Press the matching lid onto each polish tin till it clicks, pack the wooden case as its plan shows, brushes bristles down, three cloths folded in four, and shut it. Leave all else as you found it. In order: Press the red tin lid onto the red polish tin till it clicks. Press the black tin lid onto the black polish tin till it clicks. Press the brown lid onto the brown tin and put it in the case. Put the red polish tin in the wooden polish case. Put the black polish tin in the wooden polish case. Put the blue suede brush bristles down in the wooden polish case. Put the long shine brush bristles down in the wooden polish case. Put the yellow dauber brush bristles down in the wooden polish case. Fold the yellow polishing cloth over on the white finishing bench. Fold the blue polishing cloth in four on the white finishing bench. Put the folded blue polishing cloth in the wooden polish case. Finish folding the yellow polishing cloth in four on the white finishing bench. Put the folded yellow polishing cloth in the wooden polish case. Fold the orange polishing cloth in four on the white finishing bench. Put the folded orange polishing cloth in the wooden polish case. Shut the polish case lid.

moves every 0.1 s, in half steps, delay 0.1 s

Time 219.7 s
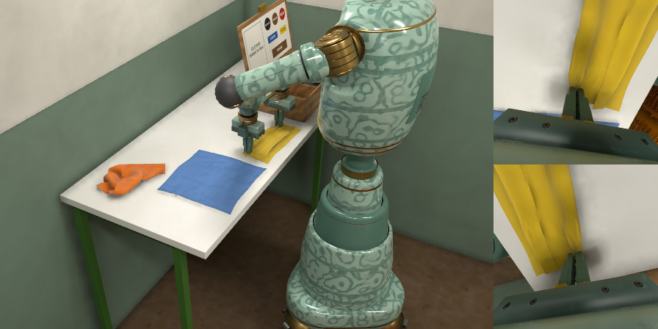C535 R531768702500600500415500553004e601716720 L502769655500600500584500446003e489676594

L501506498
hold
R502506501
hold
L500504497
hold
hold
R502504501 L501506498
hold
hold
R502506501
L500504497
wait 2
R502504501
L501506498
hold
R502506501
hold
L500504497
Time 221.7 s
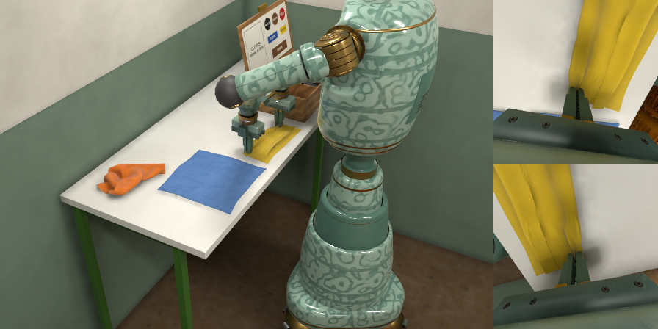C535 R531769702500600500415500553004e601716720 L502769655500600500584500446003e489676594

hold
hold
R502504501 L501506498
hold
hold
R502506501
L500504497
hold
hold
R502504501
L500506500
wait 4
R503500500 L500500497
R503492500 L500492497
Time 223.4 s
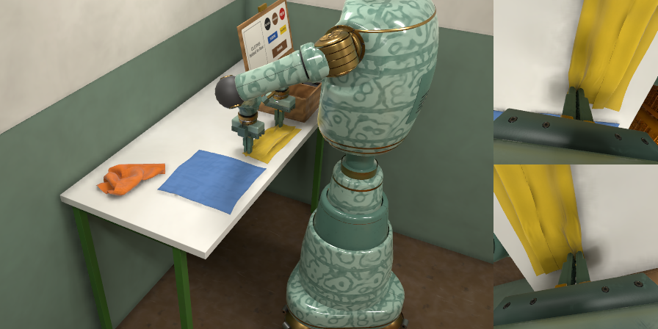C535 R531768702500600500415500553004e601716720 L502769655500600500584500446003e489676594

R503478500 L501478498500500500495
R503464500 L504464498
R504454498 L505454497
R504448498 L504448498500498500500
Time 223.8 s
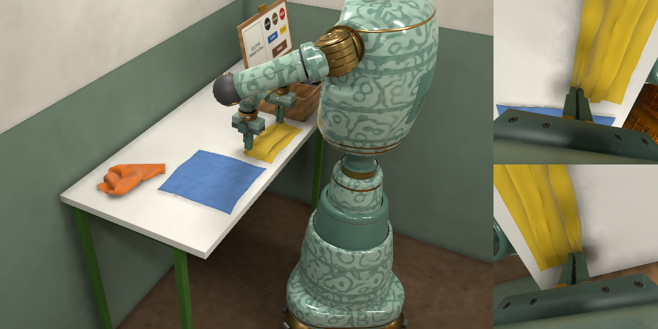C535 R531761701500600500415500553004e601716721 L502761655500600500584500446002e487673593

R503444500501500498500 L504444498
R503444500 L504444498
R503444497e483484523 L504446498
R503446497e479474540 L503446500
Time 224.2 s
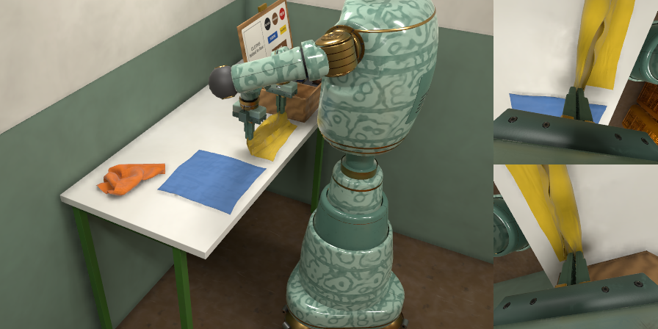C535 R532749701500600500415500553004e599714723 L503749654500600500585500447002e485666591

R504450498e476466553 L503450500
R504458498e477462554 L504458498
R503470500e481468541 L504470498
R501482498e487478528 L501482498
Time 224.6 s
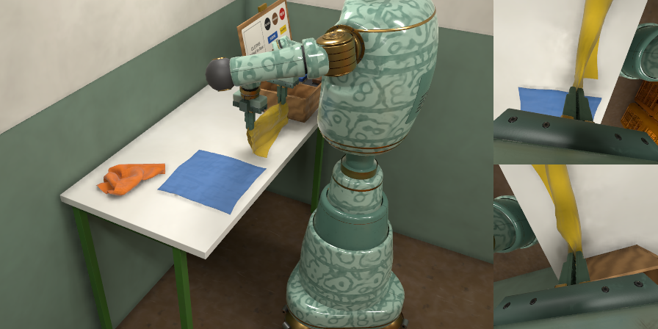C535 R533742701500600501415500553004e594707733 L503742654500600500585500447002e483660590

R501492498 L500492500
hold
hold
hold
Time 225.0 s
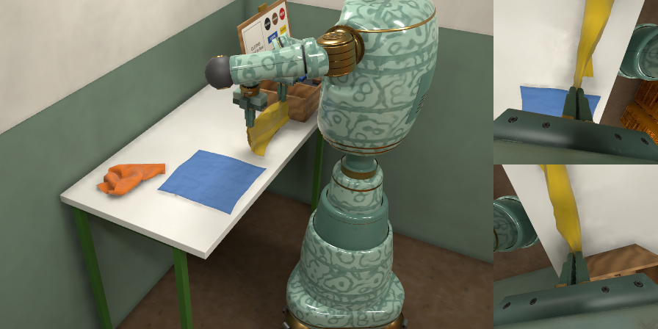C535 R533741701500600500415500553004e594705735 L503741654500600500585500447002e483659590

L501500498
hold
hold
hold
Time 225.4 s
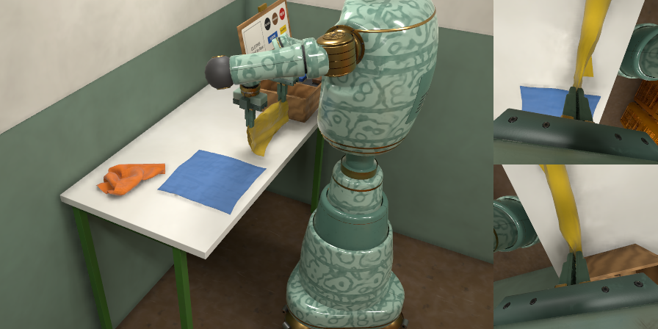C535 R533741701500600500415500553004e594705735 L503741654500600500585500447002e483659590

hold
hold
hold
hold
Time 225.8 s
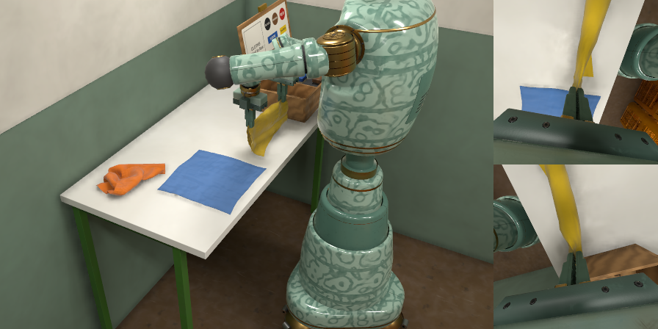C535 R533741701500600500415500553004e594705735 L503741654500600500585500447002e483659590

hold
hold
hold
hold
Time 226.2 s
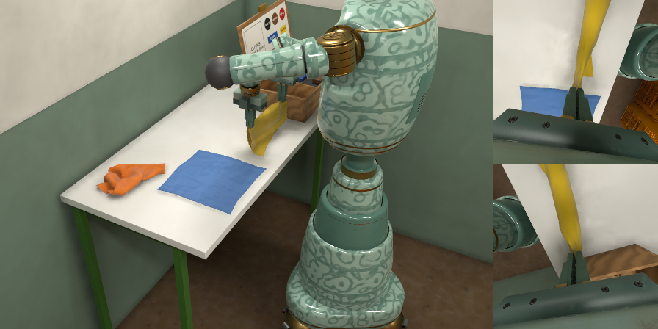C535 R533741701500600500415500553004e594705735 L503741654500600500585500447002e483659590

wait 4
R503498500 L503500500
R507500498e501492511 L506500500
R513502498e506488518 L514502499
R518504497e511492518 L520504498
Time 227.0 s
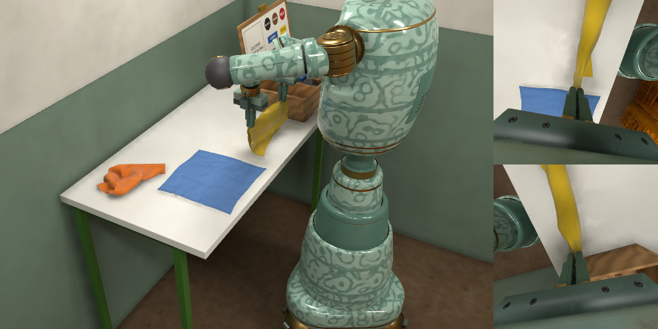C535 R534741701500600500415500553004e594704737 L505741654500600500585500447002e483659590

R523504498 L525504498
R525506498 L527504496
R528506498 L527504496
R528506498 L528506498
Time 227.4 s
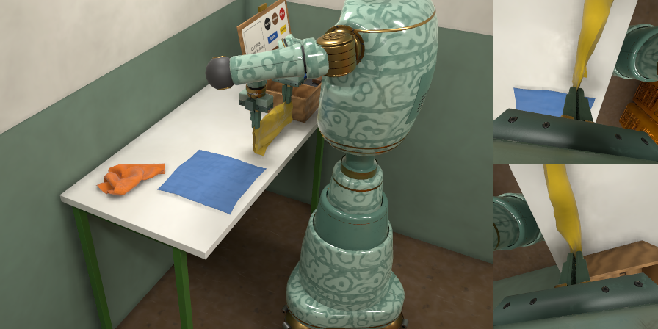C535 R540742700500600500416500553004e598704739 L511742653500600500585500447002e484661591

R524504497 L524506500
R521504497 L520504498
R514502499 L515502497
R508502499 L511502499
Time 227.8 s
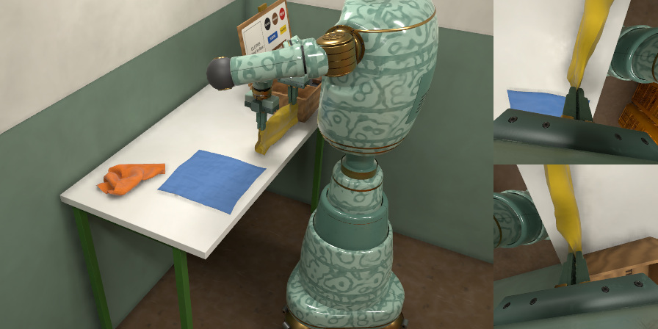C535 R543743700500600500415500553004e601704740 L514743653500600500585500447002e484662593

R506502500
hold
hold
hold
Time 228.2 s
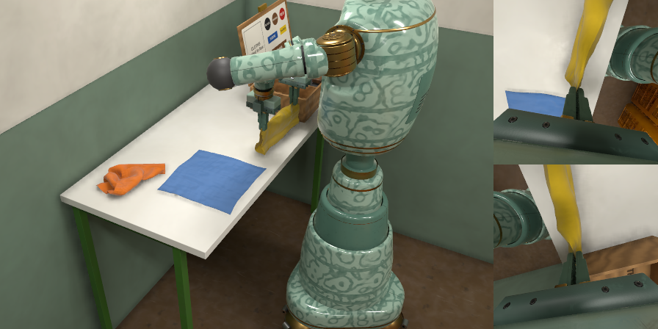C535 R544743700500600500415500553004e602705740 L515744653500600500585500447002e484662593

hold
hold
hold
hold
hold
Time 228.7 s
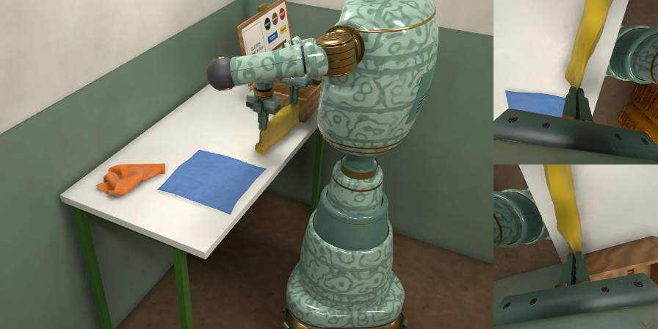C535 R544743700500600500415500553004e602704740 L515744653500600500585500447002e484662593

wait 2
R500502500 L500502500
R499504502 L498504499
R495510503 L497510500500500503500
R493516505500500503500 L493514502
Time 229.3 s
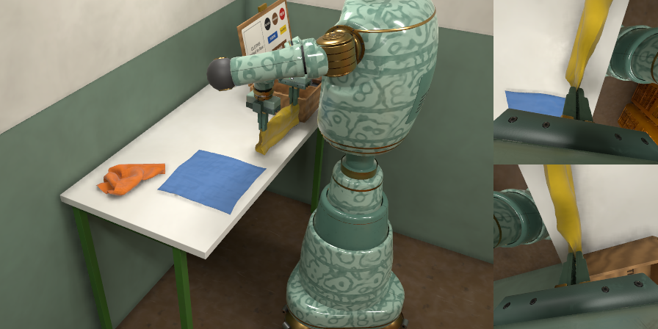C535 R543744700501600500415500553004e602705739 L514745653500600500585500447002e484663593

R489518507 L490516505
R485516508 L485516508
R482516508 L481516510
R479516509e495508485 L481516510
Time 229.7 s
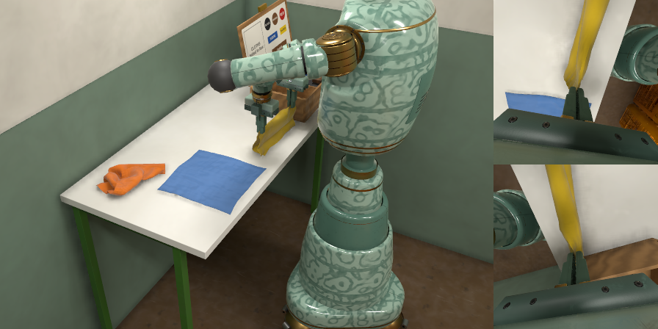C535 R541748702499600500415499553004e603707737 L512748655499600500585501447002e485665594

R481516510e495508485 L482516508
R481516510e492506488 L482516508
R482516508e492504491 L482516508
R482516508e492504491 L484518510
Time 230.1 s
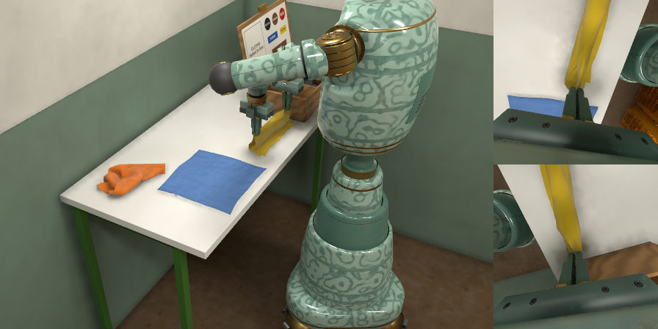C535 R537751704500600500415500553004e601708735 L508751656499600500585501447002e486667595

R484518510e493504489 L485520508
R485520508 L484520507
R485520508 L482518508
R485520508 L485520508
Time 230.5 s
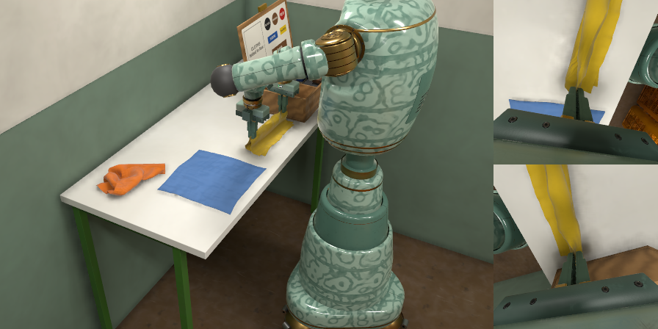C535 R533755705500600500415499553004e600709733 L504756658499600500585501447002e487669596

R484518507 L485520508
R484518507 L485520508
R485518508 L484520507
R485518508 L484520507
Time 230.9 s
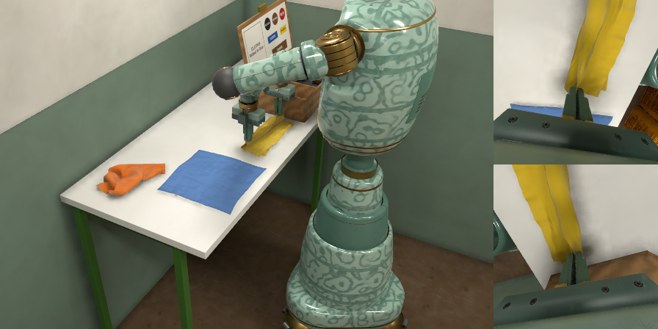C535 R530760707500600500415499553004e598709731 L501760660499600500585501447002e488672597

R484520507500500500500 L484518507
R485520508 L485518508
R486516507 L486518507
R488514505 L489516507
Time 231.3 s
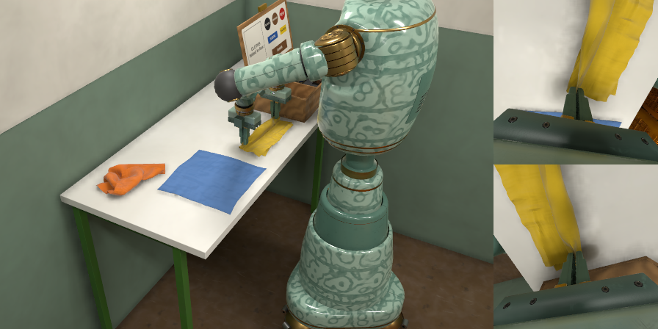C535 R526764709500600500415500553004e596709730 L497764662499600500585501447002e489675599

R492510503 L492510503
R495506503 L495506503
hold
hold
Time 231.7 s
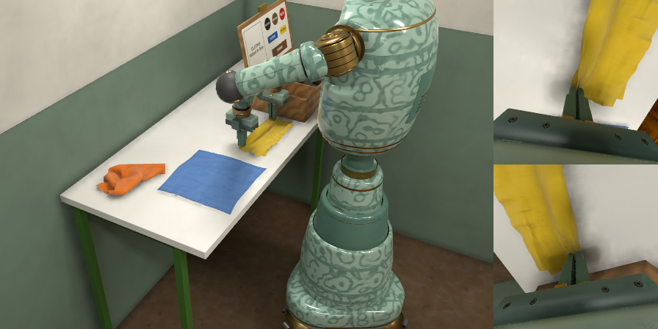C535 R524766710500600500415500553004e595709729 L496766663499600500585501447002e490676600

hold
R503502500 L501502498
R503506500 L501504498
R503508500 L501506498500500497500
R500508500 L502506501
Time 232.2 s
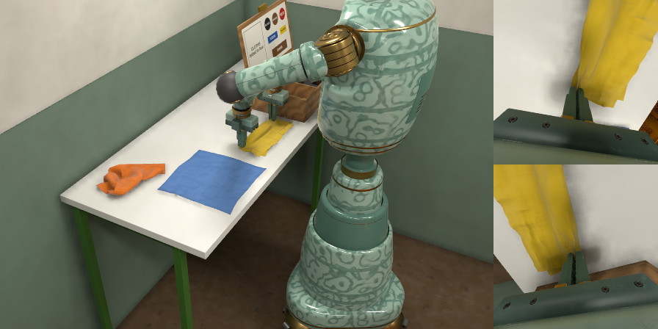C535 R525767710500600500415499553004e595709729 L496767663499600500585501447002e490676600

hold
hold
hold
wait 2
R501502498 L500502500
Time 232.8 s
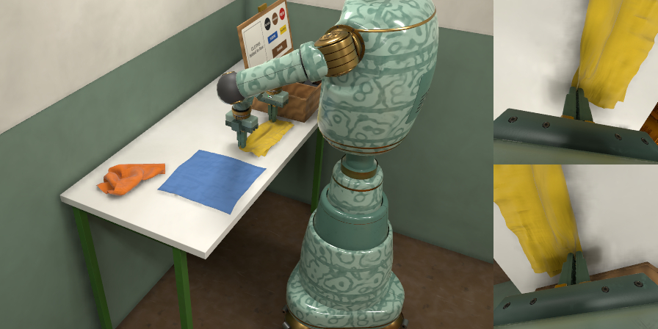C535 R524768710500600500415499553004e595709729 L496768663500600500585500447002e490676600

hold
R501502498
R500502500
hold
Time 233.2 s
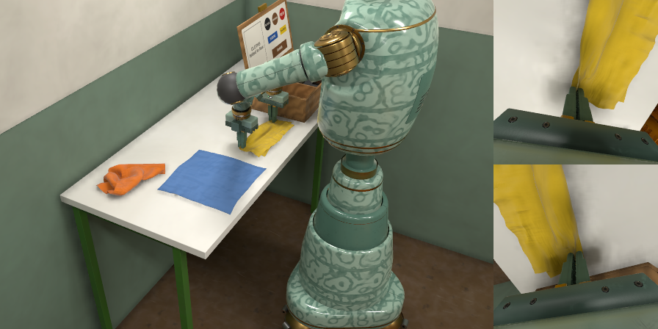C535 R525768710500600500415499553004e595710729 L496768663500600500585500447002e490677600

hold
hold
R499500502500500500508 L497500500500500500510
R496500505 L495500503
R493500505500500500504 L493500505500500500504
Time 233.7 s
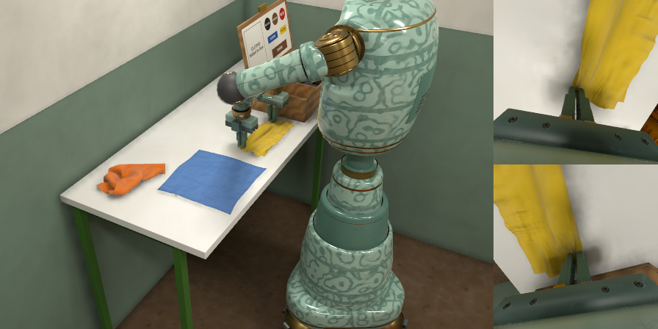C535 R524768710500600500415500553012e595709729 L495768663501600500585500447012e490677601

R495500503 L495500503
R496500502500500500504 L496500502500500500504
R496500502 L496500502
R496502502500500500504 L496500502500500500504
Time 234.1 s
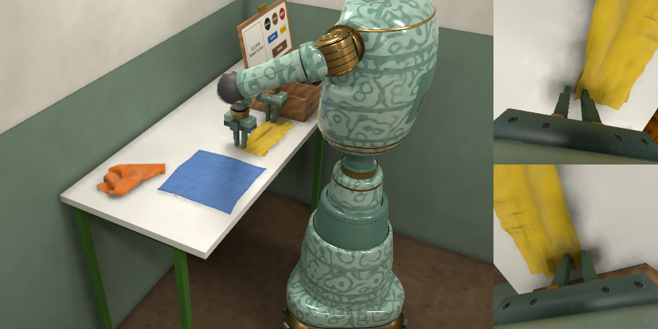C535 R523768711500600500415500553020e594709729 L495768664501600500585499447020e491677601

R495502503 L496502502
R497500503500500500504 L496502502500500500504
R497500503 L497502503
R497502503500500500504 L497502503500500500504
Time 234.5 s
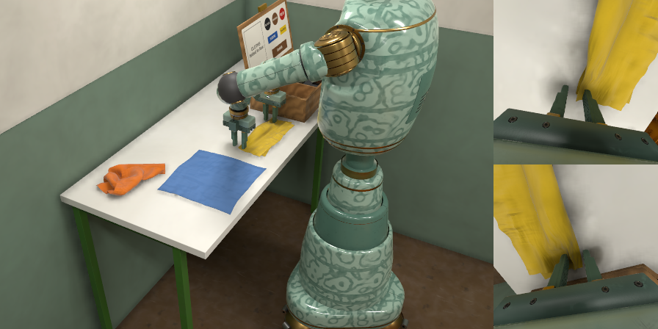C535 R522768711500600500415500553028e593709729 L494768664501600500585499447028e491677602

R496502502 L496502502
R496500502500500500504 L496500502499500502504
R495500503 L496502502
hold
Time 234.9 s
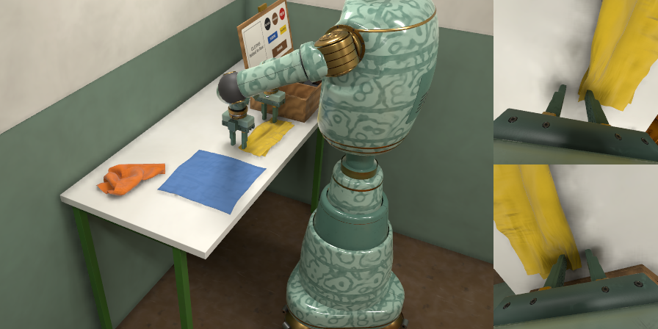C535 R521768712500600500415500553036e592709729 L493768665500600499585499447036e491677603

R499502502 L499500502
hold
hold
hold
R500494500 L500494500
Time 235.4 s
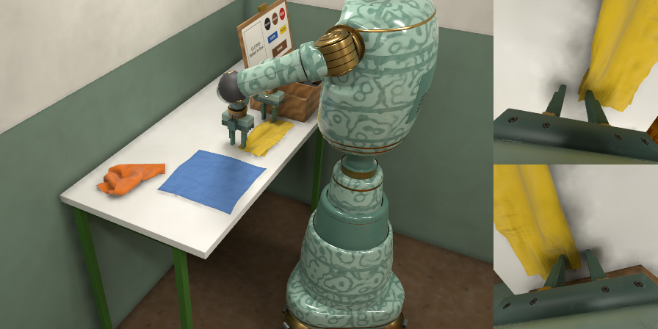C535 R521768712500600500415500553036e592708729 L493768665500600499585499447036e491677603

R500486500 L500486500502500501500
R502470501 L500470500
R504458498502502501504 L497458500503500500504
R512452492502512501500 L492454501501508498500
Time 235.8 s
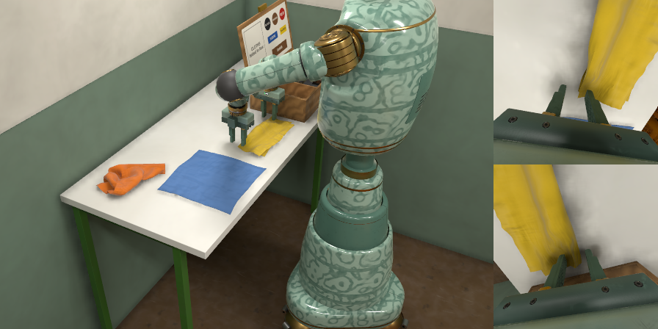C535 R521763712500600500416500554040e592708730 L492763665500600501585500447040e489674601

R522454487500524500505 L483458501500518500506
R530458483500532500500 L479462503500524500500
R531460482500534500505 L476464503500524500504
R533462480500534500500 L473466504500526500500
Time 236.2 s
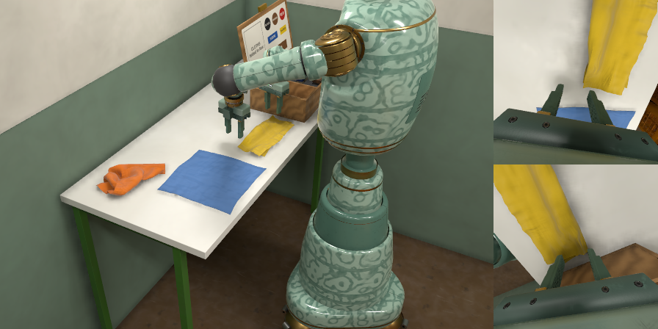C535 R527754709499600501428499570050e596708732 L488755666500600501576500435050e487669599

R533462480498536499505 L473464504500526500505
R533462480500536497500 L473464504500526500500
R533460480500534497504e507494514 L475466502500524500504
R530464481500532500500 L477470502500522500500
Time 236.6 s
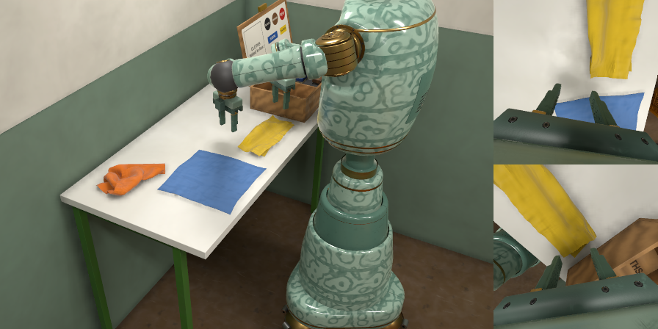C535 R534745704499600500450499587059e598707735 L482747666500600501561500421059e486666599

R524470484500528500500 L480474502500520500500
R518478489498520499500 L486480501499514502500
R511486493500512497500 L492488501500508500500
R505494497 L497494500500504500500
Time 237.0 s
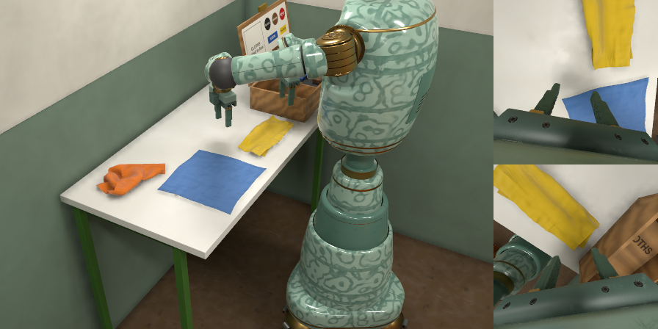C535 R537741702500600500462499592059e598705738 L479744667500600501554500416059e485664599

R503498497500502500500
R501500498
L500500500
hold
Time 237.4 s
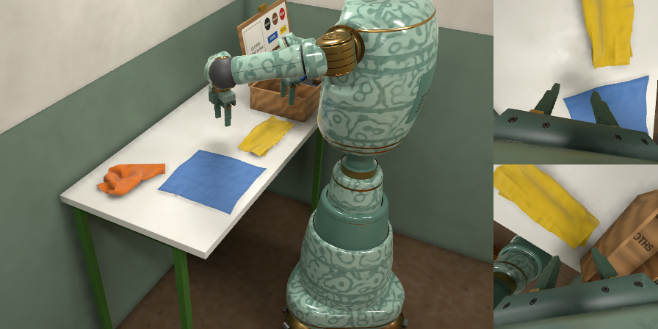C535 R537741702500600500463499593059e598704738 L479743667500600500553500415059e485663599

B500505497
B500514491
B500525485
B501535479
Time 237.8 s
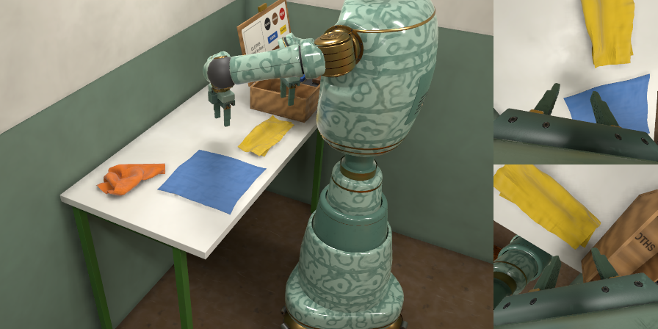C535 R537741699500600500465500594059e598704734 L478743665500600500551500414059e482664597

B501543474
B502549470
B502554468
B502557466
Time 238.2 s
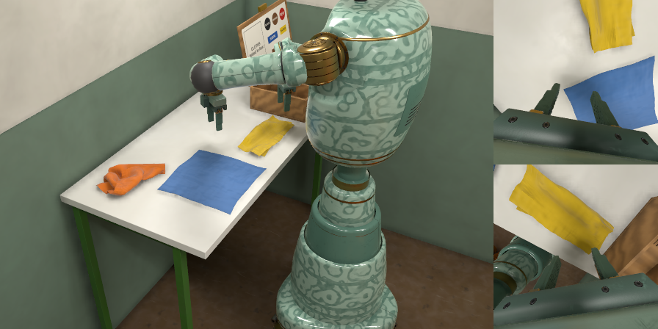C535 R532741687500600500473500596059e596704716 L470743658500600500544500410059e469664589

B502557465
B502556466
B502552468
B501547472
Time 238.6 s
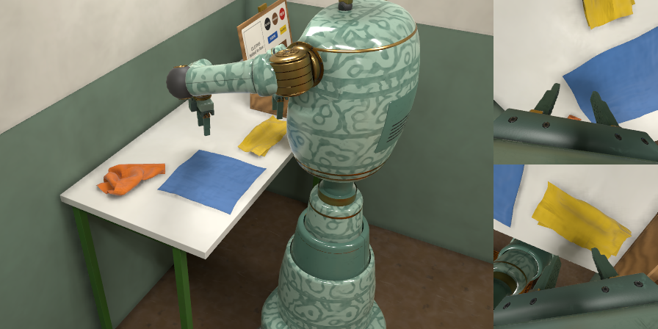C535 R525741672500600501483499599059e592704696 L460743649500600500534500406059e453664582

B501540476
B501531482
B501521487
B500510493
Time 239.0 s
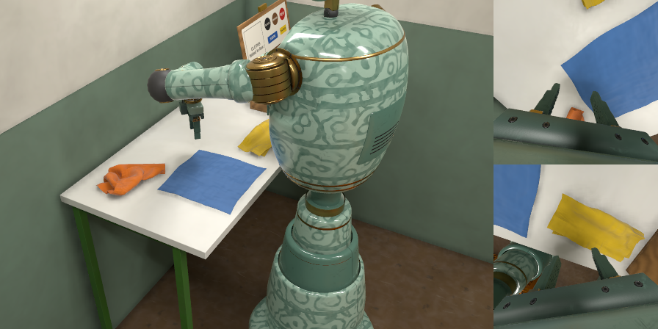C535 R521741665500600501488499599059e589704685 L455743646501600501529500404059e444664579

hold
hold
hold
hold
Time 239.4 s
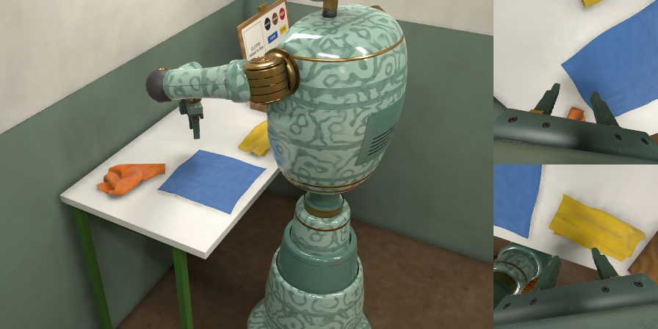C535 R521741665500600501488499599059e589704684 L455743646500600500529500404059e443664579

R495500490500502500500 L498500496500502500500
R491504479500506500500 L498502493500506500500
R484508460500510500500 L496506486500514500500
R477510444500514500495 L494508479500520500496
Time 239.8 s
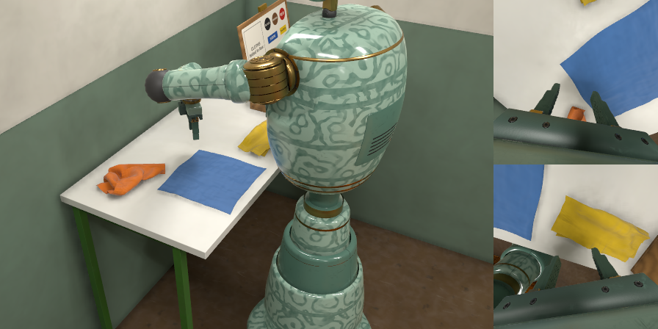C535 R519742659500600500493500600055e586705683 L455744644500600500522500403059e443664577

R467512427500518500500e453518465 L492510475500526500500
R464514419500522500500e448520456 L492512472500528500497
R463516414500524500500e448518450 L491512471500530500500
R463514414500522500495e450516447 L491512471500530500497
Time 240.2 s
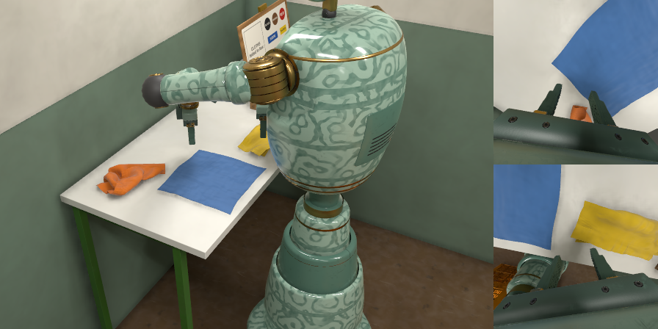C535 R512745645500600501507499600054e576709674 L453747639501600500505500400052e441665572

R463514414499522502500 L491512471500530500500
R463516414499522502497 L491514471500528500497
R465516415499522502500 L491512471500528500500
R463516414500522500497 L491512471499530502497
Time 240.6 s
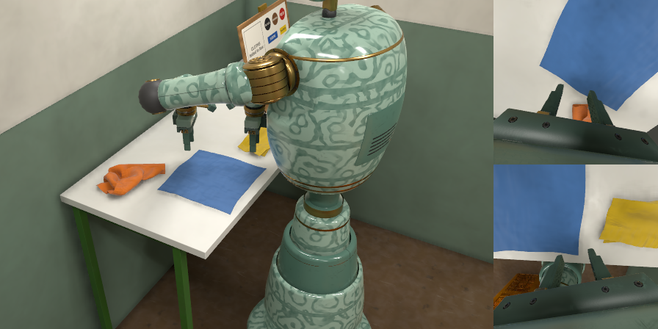C535 R504749625500600501525499597043e565711662 L451750633501600500481500402043e440667567

R463516414500524500500e459506428 L491512471499530502500
R465514415499522502500e463504426 L491514471500528500500
R468512423499520502500 L491512474500526500500
R472512434499518502497 L494510476500522500497
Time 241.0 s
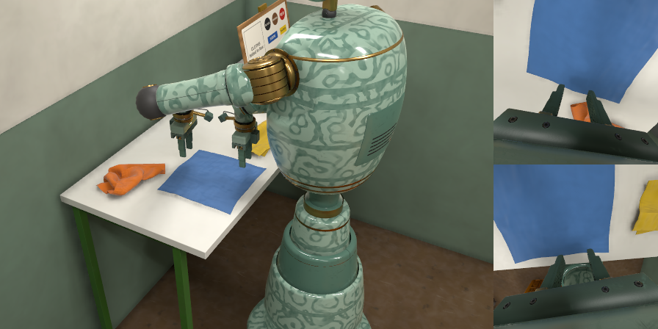C535 R497752610501600500538499592043e557711648 L449752628500600500464500407043e439668562

R481508452499512502500 L497506485500516500500
R488504471500506500500e482490487 L498504490500510500500
R495502488500504500500 L498500496
hold
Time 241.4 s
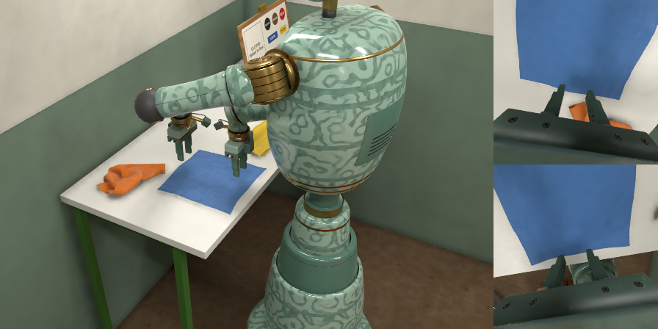C535 R494753603501600501544499590040e553710643 L448753625501600500456500410040e439669560

hold
hold
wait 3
R502500501
hold
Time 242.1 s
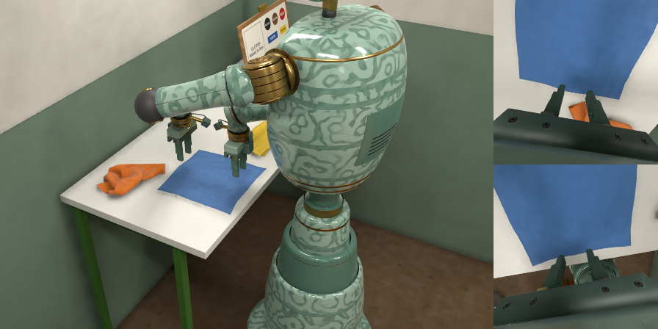C535 R494753603500600500544500590040e553710643 L448753625500600500456500410040e439669560

R500500500
hold
R500500500 L500500500
R500506500 L500506500
R500514500 L502516501
R500528500 L502530501
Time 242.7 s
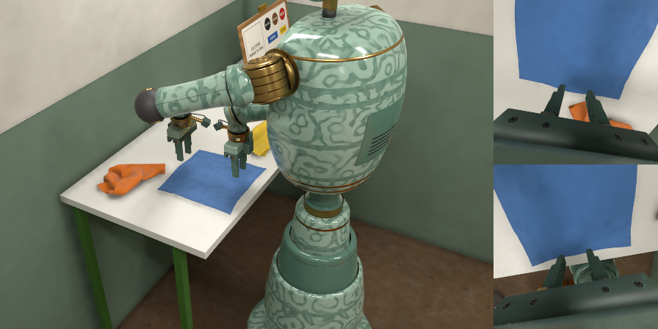C535 R494754603500600500544500590040e553710643 L448754625500600500456500410040e439670560

R499542502499498502500 L502542501
R499548502 L500548500502500501500
R499546502 L502546501
R499534502 L502534501
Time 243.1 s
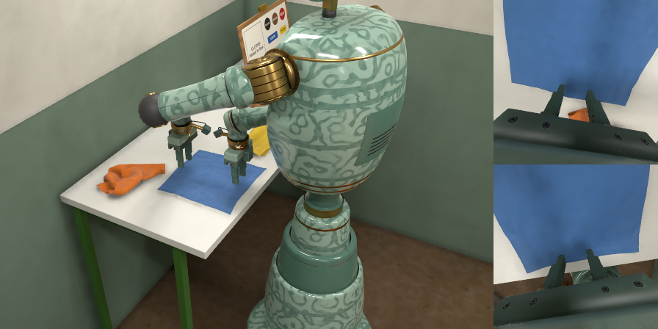C535 R493764603500600500544500590040e554710643 L448764626500600500456500410040e442675562

R500520500 L502522501
R500508500 L500510500
hold
R500500500
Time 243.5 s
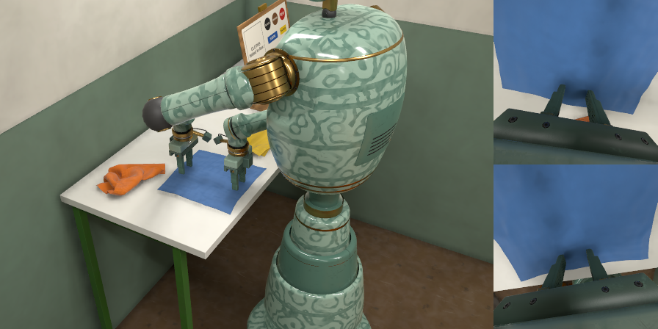C535 R493767603500600500544500590040e554711643 L448767626500600500456500410040e443677562

hold
hold
R500502500 L500502500
R500504500 L500504500
R501504498 L502506501
